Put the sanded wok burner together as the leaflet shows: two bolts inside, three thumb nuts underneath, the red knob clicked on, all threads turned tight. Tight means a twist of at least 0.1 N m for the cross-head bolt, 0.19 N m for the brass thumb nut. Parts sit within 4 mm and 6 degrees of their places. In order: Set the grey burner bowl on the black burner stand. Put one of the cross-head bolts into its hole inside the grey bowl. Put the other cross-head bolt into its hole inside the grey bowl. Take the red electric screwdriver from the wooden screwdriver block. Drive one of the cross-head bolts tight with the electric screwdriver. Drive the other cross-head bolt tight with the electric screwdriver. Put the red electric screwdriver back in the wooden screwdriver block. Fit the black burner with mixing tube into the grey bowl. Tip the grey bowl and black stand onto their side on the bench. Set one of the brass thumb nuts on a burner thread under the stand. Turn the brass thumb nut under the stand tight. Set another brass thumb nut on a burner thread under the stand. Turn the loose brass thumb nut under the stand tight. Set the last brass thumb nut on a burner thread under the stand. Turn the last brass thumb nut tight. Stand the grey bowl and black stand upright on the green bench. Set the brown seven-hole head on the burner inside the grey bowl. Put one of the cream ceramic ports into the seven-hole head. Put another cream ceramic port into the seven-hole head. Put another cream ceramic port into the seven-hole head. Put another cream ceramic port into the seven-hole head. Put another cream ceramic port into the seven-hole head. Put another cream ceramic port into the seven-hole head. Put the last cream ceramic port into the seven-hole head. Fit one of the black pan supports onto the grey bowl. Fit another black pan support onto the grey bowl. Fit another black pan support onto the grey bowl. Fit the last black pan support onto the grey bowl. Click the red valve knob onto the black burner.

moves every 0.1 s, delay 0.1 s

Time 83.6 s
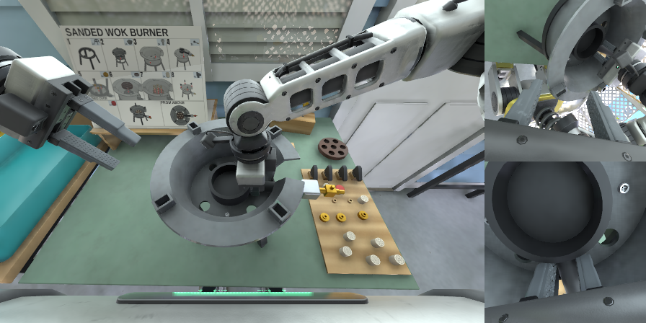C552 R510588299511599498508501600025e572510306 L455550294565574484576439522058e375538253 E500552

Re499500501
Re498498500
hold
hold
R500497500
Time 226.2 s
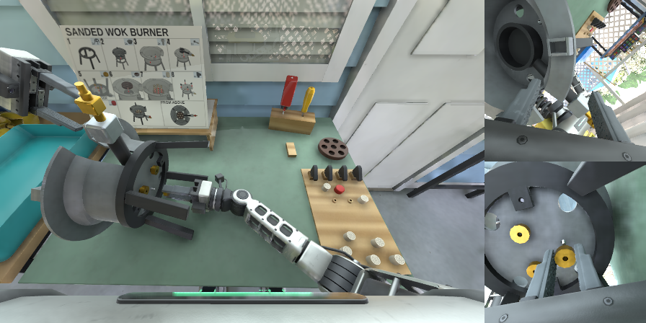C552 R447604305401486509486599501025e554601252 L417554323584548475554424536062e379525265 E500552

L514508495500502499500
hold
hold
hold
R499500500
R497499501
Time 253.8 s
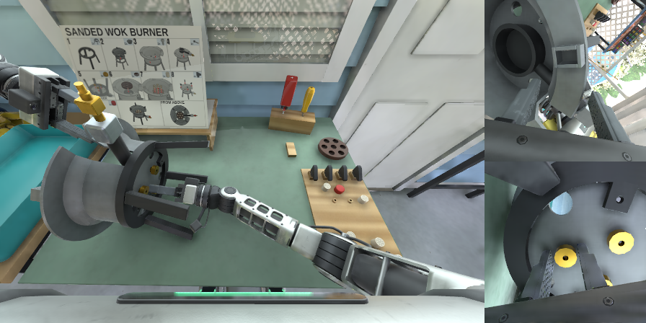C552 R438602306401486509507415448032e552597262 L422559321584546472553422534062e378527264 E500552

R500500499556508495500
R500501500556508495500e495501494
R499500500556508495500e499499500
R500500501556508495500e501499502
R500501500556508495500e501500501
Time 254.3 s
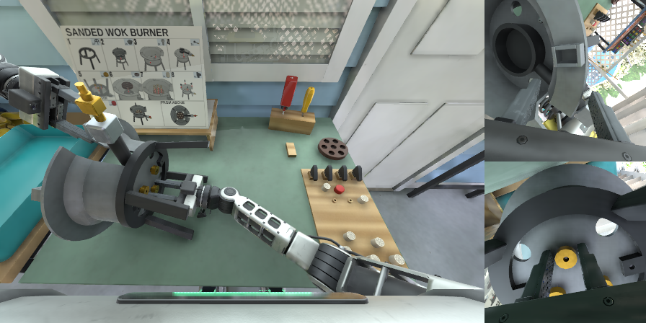C552 R438602306401486509491501400032e549598258 L422559321584546472553422534062e378527264 E500552

R500501500556508495500e500500500
R500500500556508494500e500500500
R500500500556508494500e500500500
R500500500556507495500e500500501
R500500500549506496468e500500501
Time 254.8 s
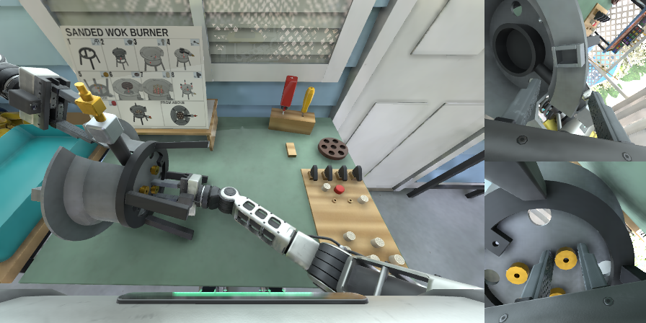C552 R438603306401486509484586452032e549598258 L422559321584546472553422534062e378527264 E500552

R500499500511501499500
R500500500469496503500e507497509
R500500499447493505500
R500500500444492505500
R500500500444492505500
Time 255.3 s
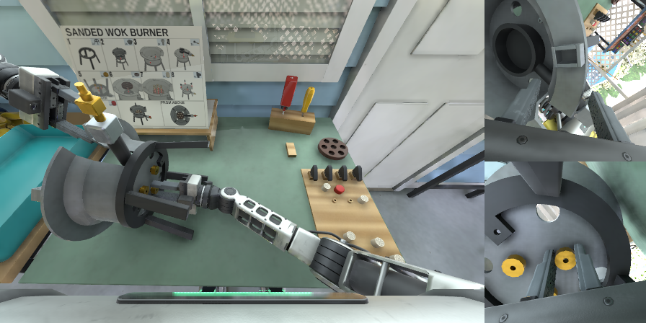C552 R438602306401486509483585450024e551598261 L422559321584546472553422534062e378527264 E500552

R500500500444492505500e505497508
R500500501444492505500e502499504
R500500501444492505500e500500501
R500499501444493505500e500501498
R500499502443493504500e500500498
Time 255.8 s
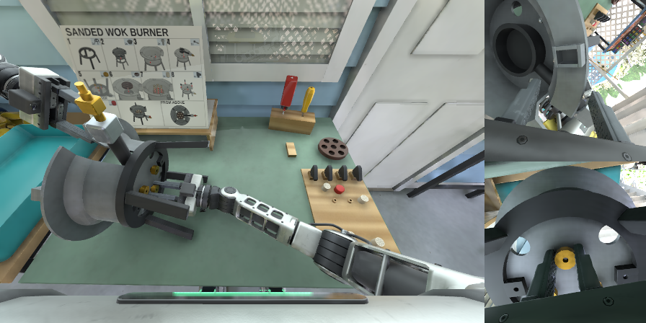C552 R438602306401486508493499400023e552596264 L422559321584546472553422534062e378527264 E500552

R500500502443493504500
R500500502444494505500e501500500
R500500502444494504500e500502497
R500500503450495503510e499502496
R500500503488500500509
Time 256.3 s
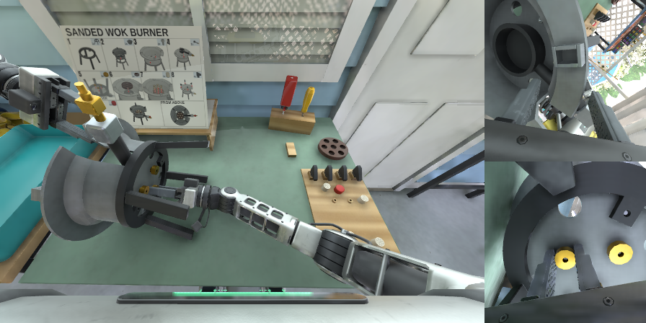C552 R438602306401486507509414450024e552596264 L422559321584546472553422534062e378527264 E500552

R500501501527505497500
R500500499536506497500
R500500499526504498500
R500500500520503498500
R500501500518503498500
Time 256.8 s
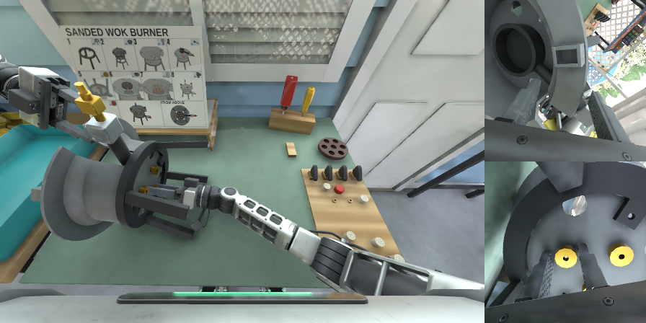C552 R438602306401486509504426433033e550598260 L422559321584546472553422534062e378527264 E500552

R500500500518502498500
R500499500521502498500
R500500500533505497500e497501496
R500500500547507496500e498501497
R500500500554507496500e498500499
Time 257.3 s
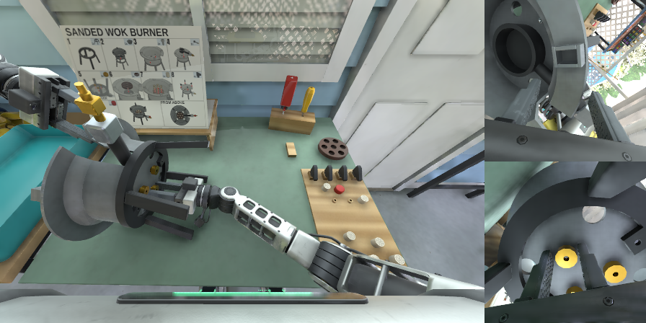C552 R438602306401486509497461408033e549598258 L422559321584546472553422534062e378527264 E500552

R500500500548506496468e499500500
R500500500514502499500
R500500501476497502500
R500500501457494504500
R500500501453494504500
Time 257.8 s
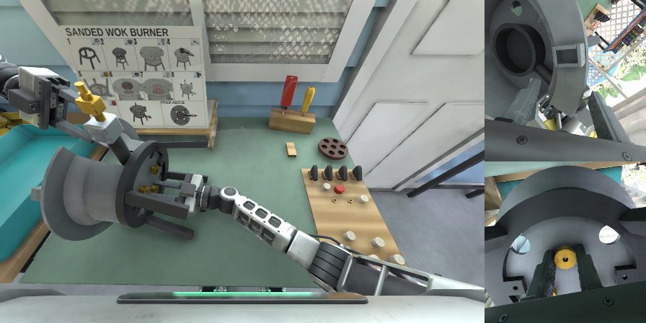C552 R438602306401486508491502400026e549598259 L422559321584546472553422534062e378527264 E500552

R500500502452494504500e508496513
R500500502453494504500
R500501501453494504500
R500501501456494503500e502499503
R500501501471496502500
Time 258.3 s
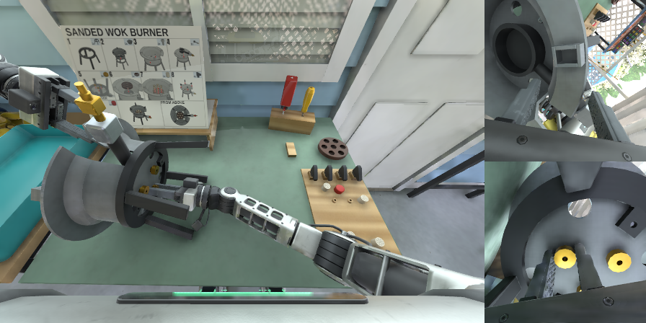C552 R438602306401486509505426433026e553596264 L422559321584546472553422534062e378527264 E500552

hold
hold
hold
R500502500486499501500e500500499
R500502500474497502500e500500499
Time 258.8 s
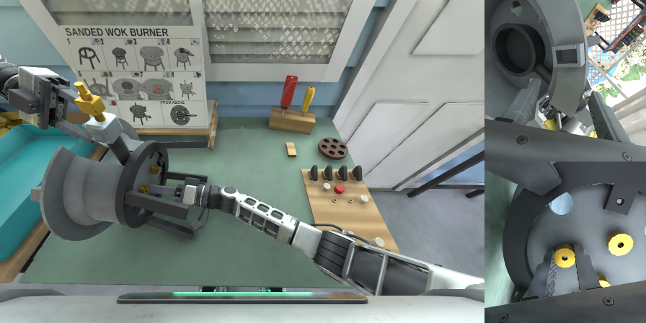C552 R438602306401486508509412454024e552596264 L422559321584546472553422534062e378527264 E500552

R500501501478497501500
hold
hold
hold
R500501501499501499511 L509505497
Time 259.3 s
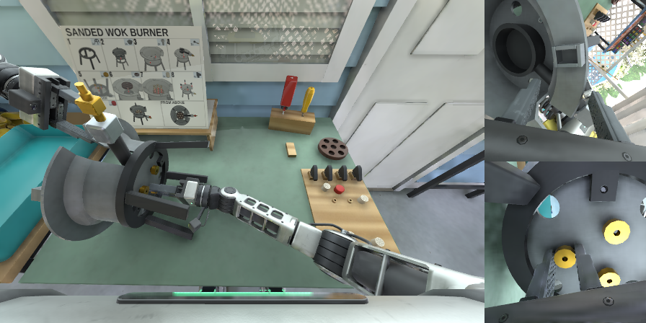C552 R438602306401485508512403478025e552596264 L422559321584546472553422534062e378527264 E500552

L518510495
R500499500500500500500 L521512493
R502500500 L519510494500499500460
R511501499501500500500 L511506496500499500460
R520503498504500499500 L504502499500500500460
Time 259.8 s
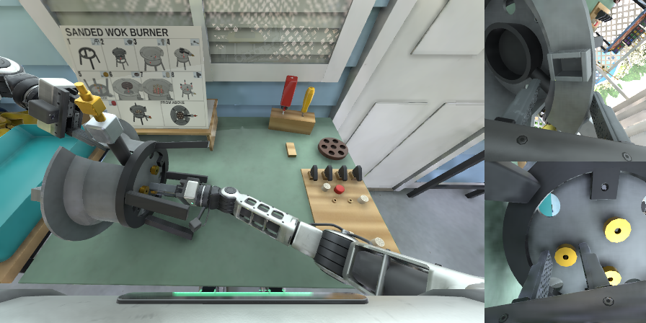C552 R438603306401486509512403479036e553596264 L430563318584546473553423534061e378528262 E500552

R519505500516498496500 L502500500500500500490
R512506503529496493464 L502500500500500499490
R507506506538496491500 L502500500500500498490
R506508505541496490500
R505508505542496489500
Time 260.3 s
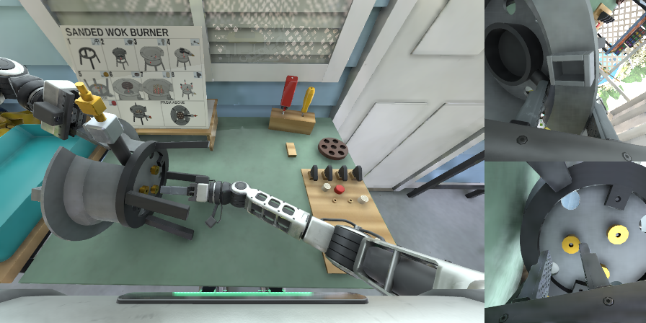C552 R446605307400493501505417444036e560595267 L431564318584547472555423534044e378528262 E500552

R503508506542495489500
R502508507542495489500
R501508506542495490500
R499507506542496490500e505489516
R498508507541496490500
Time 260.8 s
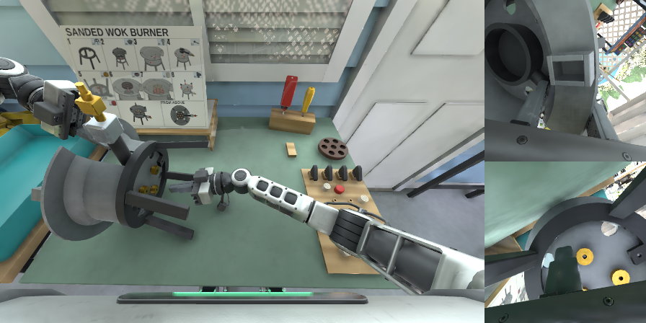C552 R448610310401515496501480402000e563591275 L431564318584547472555423534044e378528262 E500552

R496507507541496490500
R495508507541496489500
R493506506539496490500
R492506505534496492500
R488506504523498494500e488495507
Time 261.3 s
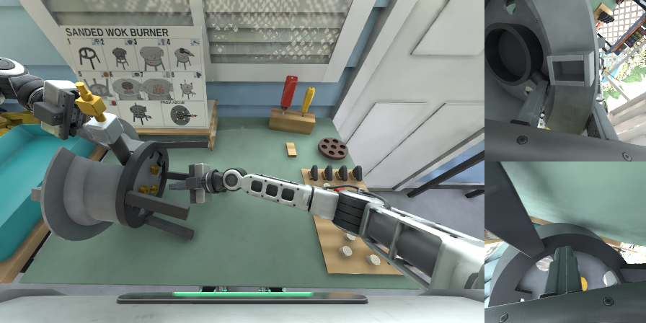C552 R445614314406533508512553416000e563584283 L431564318584547472555423534044e378528262 E500552

R485506504511499497500e484497504
R489504502504500499500e488499502
Re496500500
hold
hold
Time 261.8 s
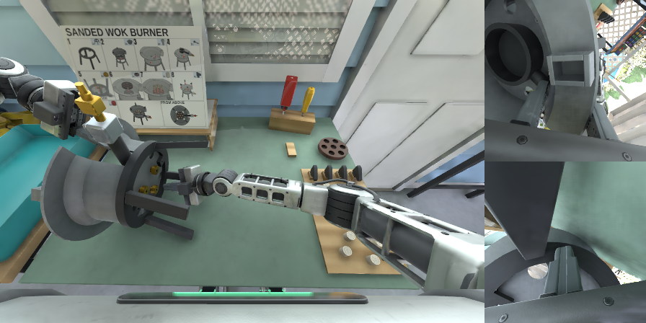C552 R440616315407536513517570430000e558583285 L431564318583547472555424534044e377528262 E500552

R495500501
R492499501
R489499501 L505498500501500499500
R486498502 L509496500501500501500
L512493499501500500500
L516490499501499499500
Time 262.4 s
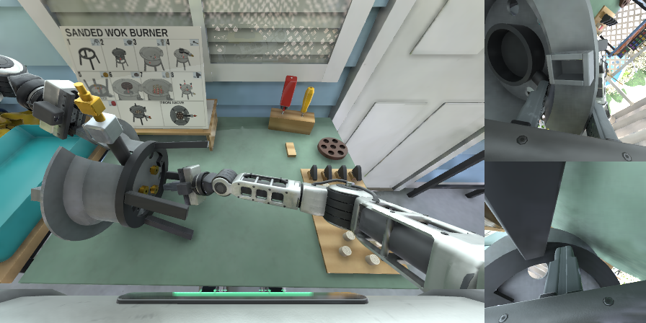C552 R440616315408536513517570430000e558583286 L430564318581551472558426534043e377528262 E500552

R487495502499500502500 L522487499500499500490
R488492501500500504500 L529482499500499502500
R490487501500501507500 L539476499500499504500
R492482500501501509500e495504496 L549472498501499505500
R494479500501500510500e496510489 L554473498501499507500e507485514
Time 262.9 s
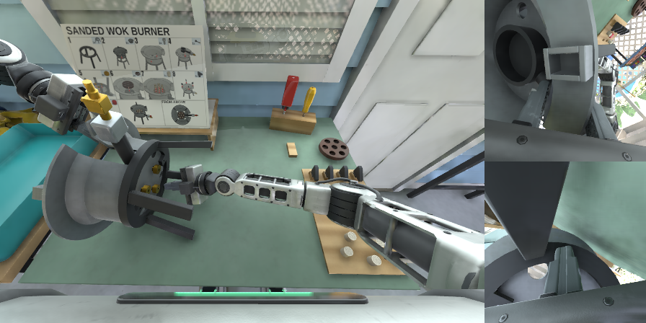C552 R442614315406532513515570430000e561582286 L436563317574562473568434532042e378526262 E500552

R495480500501500511500 L555476499501498509460
R498480500501500511500 L556480499501498510500
R500480500501500511500 L557484498502499510500
R501482499501500511500 L555488499502498509500
R502484499501500511500 L551491499502498508500
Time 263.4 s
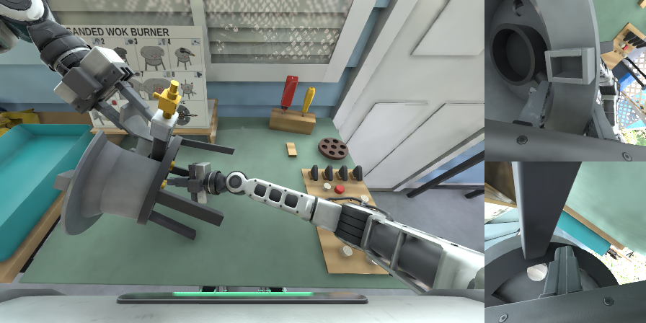C552 R447606315402515513502573432000e565590276 L456555315554580474583454531041e384517272 E500552

R504489499501500510500 L545495500502499506500e522482524
R505493499501500508500 L539497500502499504500
R504498499501500505500 L530498501502498502500
R504500500500500503500 L522499502502499499500
hold
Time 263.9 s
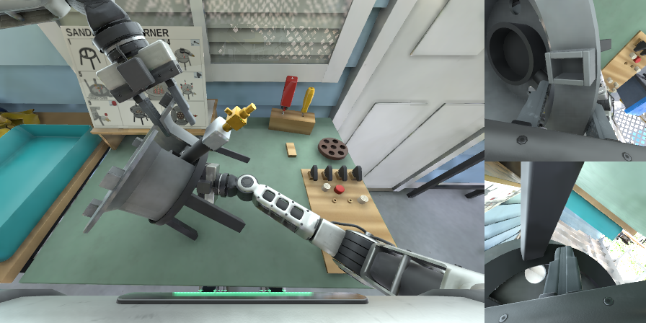C552 R451602314401500514491574434000e563597263 L473554313536590475591471530042e395508284 E500552

L508498503502499495500
hold
hold
L507498503
R501500500
hold
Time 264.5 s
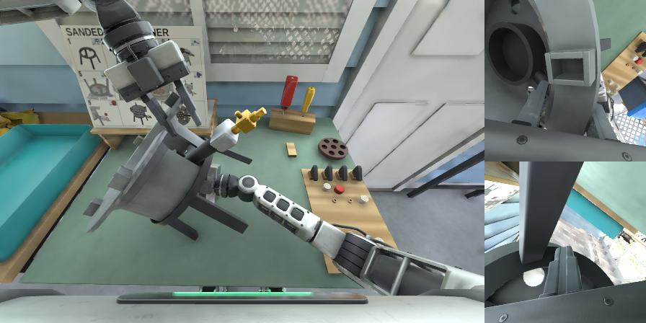C552 R452602314401499514490574434000e563597263 L475554313535590475592473530042e397507286 E500552

R502500500
hold
R501500500
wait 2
R512500492
R526501484
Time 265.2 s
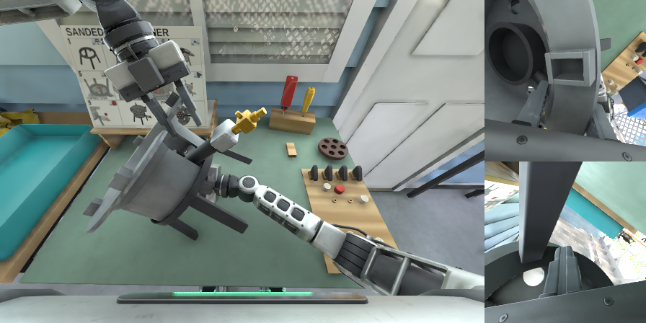C552 R452602314401499514490574434000e564597262 L475554313535590475592473530042e397507286 E500552

R541501482
R550498484
R555497489e545493478 L509498503502499495500
R557497493e543489479 L512499503502499497500
R558497495 L517499502502499499500
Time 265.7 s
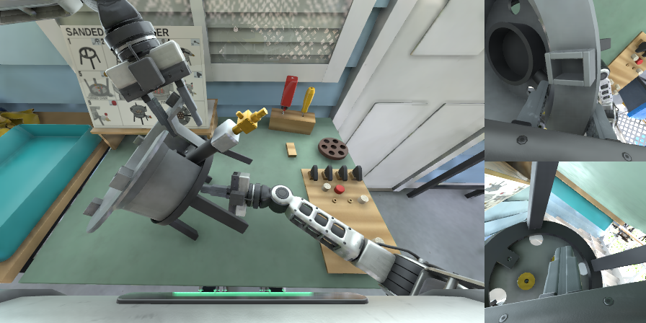C552 R477601306401499514490574434000e583596252 L476554313534591475592474530042e398507286 E500552

R558497495 L520500502502499500500
R557497496 L524501502503499502500
R557497496500500501540 L528503501503499503500
R558497496500500501540 L531504501503499504500
R558497496500500501540 L532506501503499505500
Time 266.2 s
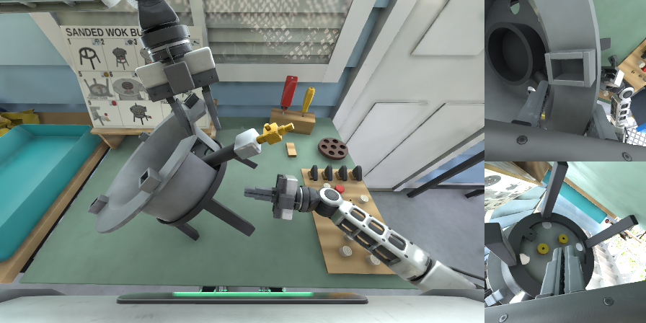C552 R507600303401499514490574433018e602588240 L485555312522595476594485530043e407503292 E500552

R558497499500500500540e526476486 L533508501503499506500e537488514
R557497503500500499540e524476492 L533509501503499507500
R555496508502499497521e522476499 L532511501503499508500
R551497512503497493500e519477505 L530512501503499508500
R544498515505496488500e517477512 L528512501503499507500
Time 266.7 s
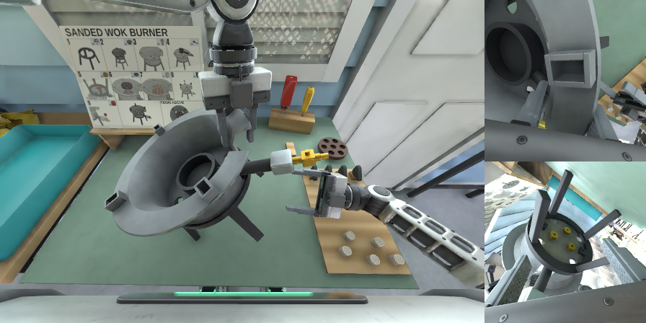C552 R537598304401502513493575435092e615576233 L502561311500598478595506529043e430497300 E500552

R536499516506495484500 L526513502504499507500
R530500517506495483500 L523512502504499506500
R527500518506495482500 L521511502503499506500
R523501519507495482500 L517510502503499505500
R521500520507495482500 L514507502503499503500
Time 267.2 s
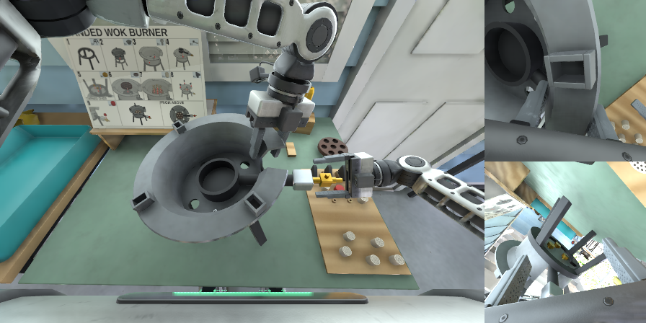C552 R555598313405530506522580444092e622564240 L515571309479596479592526529044e456500302 E500552

R519500519507494482500 L510504501504500502500
R517500519507494482500 L507501501504500501500
R515501520507495482500 L505499501503500500500
R514500521507495482500 L504498501503500499500
R514500521507495482500 L503497501503500499500
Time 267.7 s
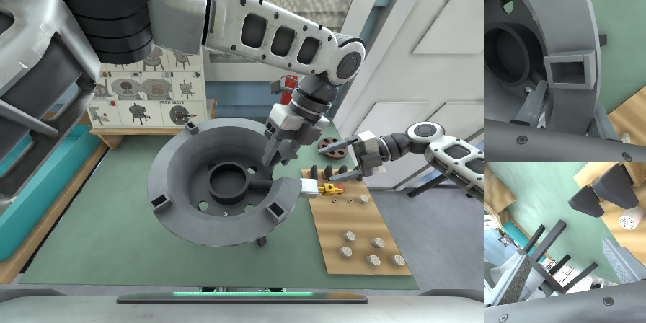C552 R565599324419559502552574457092e623560251 L521577309469593481589535530044e470505301 E500552

R514500522507495482500 L503497501503500498500
R514502523507495482500 L505499501502500499500
R514502523506495482500 L506501500501501500518
R515502524506494482500 L507501500501501499500
R516502525507494482500
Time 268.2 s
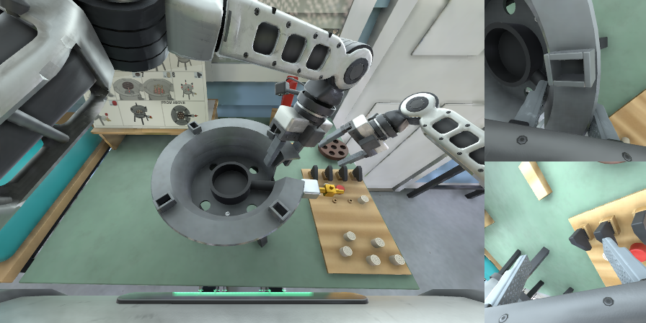C552 R573600337443582504578556472092e620559263 L523577309467593482588537530060e474507301 E500552

R514502526507495483500
R514502526507495483500 L500497501
R516503527507495482500 L504487503
R518503528507495482500 L508475505e506490493
R520504529507494482500 L508464507500500498500e505484492
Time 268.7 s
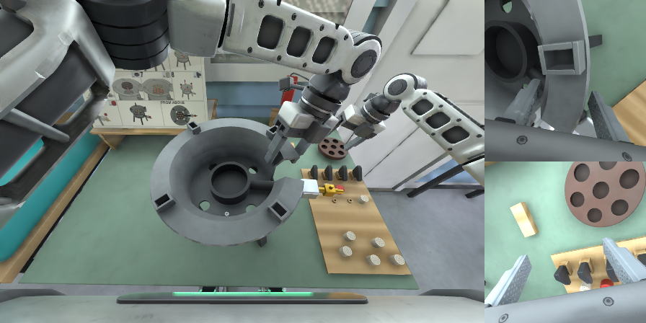C552 R581601351471595511594530487092e614557274 L525574310468593483588536531062e475506300 E500552

R523506529506494482500 L505458509499501495500
R528509526506495483500 L490458510499503492500
R531512521506496485500 L475461510499504488500
R523516511504497491500 L464467509498505485500
R511517504502499496500 L458473507498506483500e431485504
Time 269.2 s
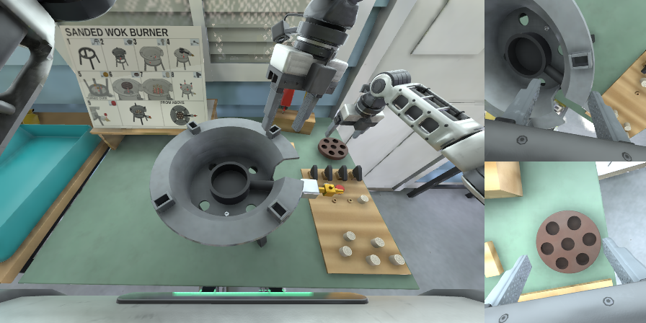C552 R595606364499598519600502498092e609555282 L520553315482597483594522526062e466496299 E500552

R504512500 L456479504498506483500
L457482502497505483500
L457486501497505482500
L458488500498506482500
L457490499498506482500e440516483
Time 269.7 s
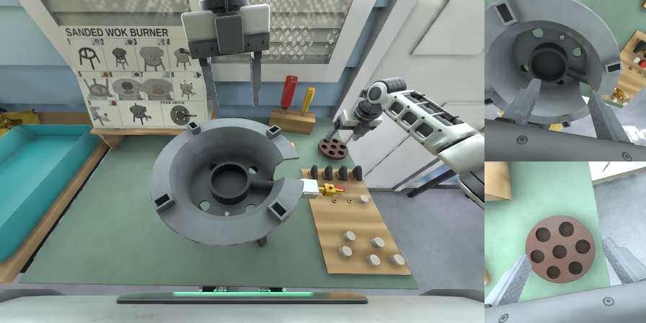C552 R597610364500598520600500498092e608556282 L497543317512597480598491515062e429494298 E500552

L457492498497506482500e444519479
R500500500 L456493497497506483500
L454494496497506483500
L452496494498506483500
L450497493498505483500
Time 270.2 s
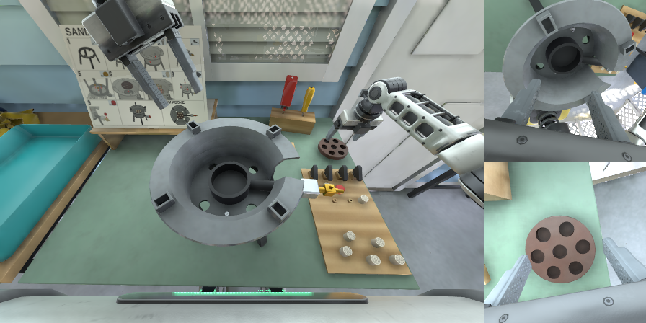C552 R597609364500598520600500498092e608556282 L473538315541587473591459506062e399505287 E500552

L449499492498505484500e466521465
L450501492498505486500
L457502492498504490500
L467504492499502494500
L486509493
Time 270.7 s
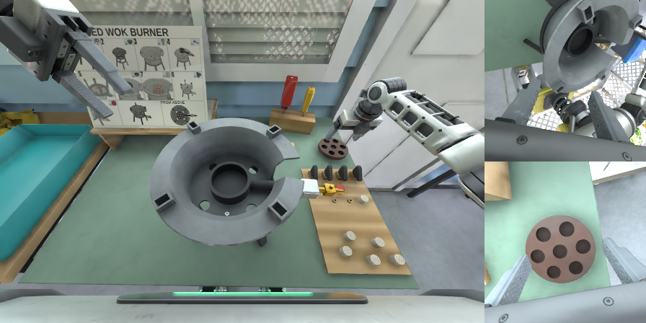C552 R597609364500598520600500498092e609556282 L448539311559574467578438500062e382517270 E500552

L503513493
L508509496
hold
L500501500
hold
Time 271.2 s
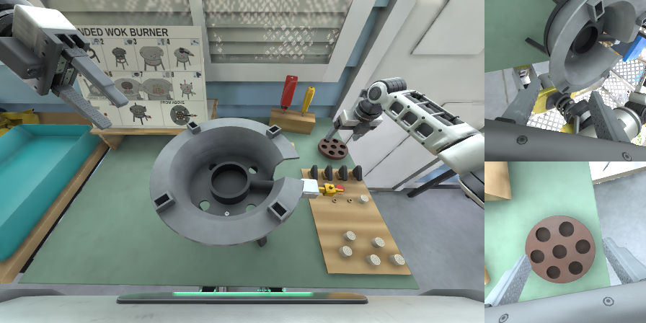C552 R597610364500598520600500498092e608556282 L448542308559573467578437500062e380520266 E500552

L500500500
hold
R499500500
hold
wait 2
R500508500
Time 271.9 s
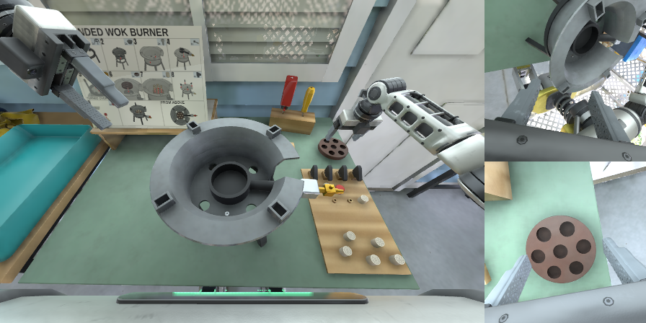C552 R597610364500598520600500498092e608556282 L448543308559574467578437500062e380520266 E500552

R501515499501499500500
R501517499
R501514499
R500512499
R500509499
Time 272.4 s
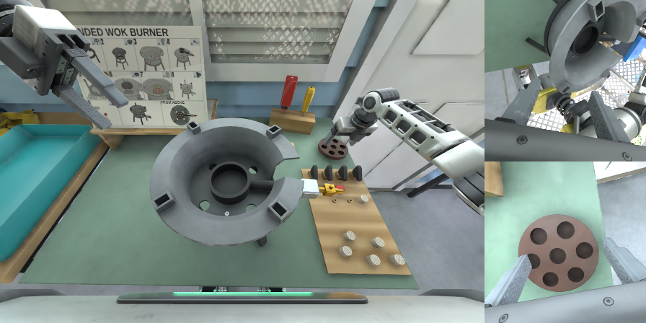C552 R597617364500598521600500499092e608559281 L448543308559574467578437500062e380520266 E500552

R500506498
R500505496499500500500
R500503496497500500500
R499503496494500500500
R499503498492500500500
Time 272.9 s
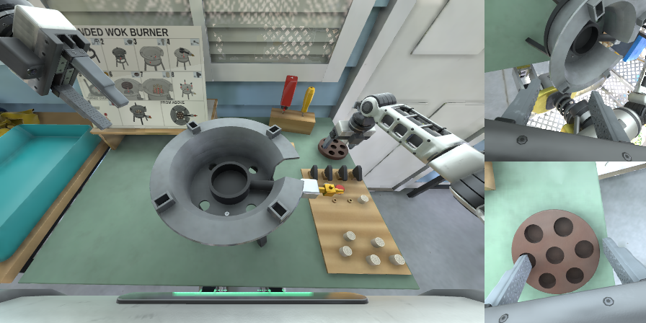C552 R597619362500598518600500499092e607560281 L448543308559574467578437500062e380520266 E500552

R500505498490500500500
R500506499489499500500
R500507499489499500500
hold
R499502499498500499500
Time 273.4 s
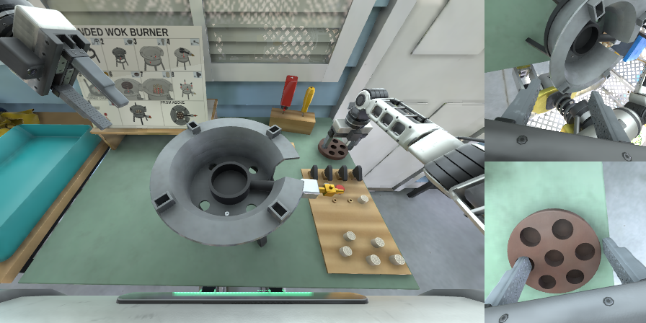C552 R597622362499600501600501499092e599558289 L448543308559574467578437500062e380520266 E500552

hold
R500501500500500500460
R500501500500499500460
R500500500500499500460
R500500499500500500460
